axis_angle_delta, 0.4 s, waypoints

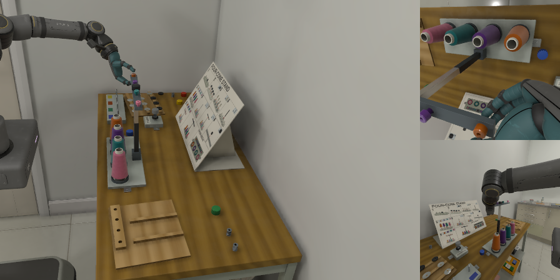R 495 225 278, 71 -71 0, 0 0 -100, 26, tips 13 20 104, 18 59 105, 3 59 105. Base. Camera 414 -1036 780, 25 82 -51, 97 -24 10

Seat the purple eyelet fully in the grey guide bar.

position: -3.3 0.9 0.5; gripper: 3.6; thumb: 0.0 -0.5 0.0; index: 0.0 0.5 0.0; middle: 0.0 0.5 0.0
base: 0.0 0.0 0.0
